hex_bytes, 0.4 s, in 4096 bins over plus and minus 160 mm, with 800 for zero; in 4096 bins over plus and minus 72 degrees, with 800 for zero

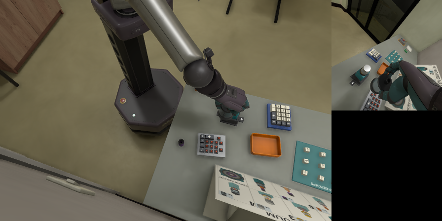R 167 662 334, 1 100 0, 99 0 -10, 44, tips 15 17 124, 25 77 125, 7 76 125, -10 42 56, -22 42 51. Base. Camera 891, -6 89 44, 100 7 0

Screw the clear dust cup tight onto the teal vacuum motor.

99A94C87C7F180B6E1B0B800800800800800800800800800800800800800800800800800800
